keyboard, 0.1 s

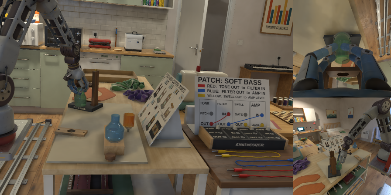R -343 421 1548, 12 94 31, -93 0 36, 5, tips 18 -17 142, 18 4 140, -18 26 146, -18 -26 146. Base. Camera 547, 2 27 96, 100 -8 0

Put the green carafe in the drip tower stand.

> d1 f2 w2
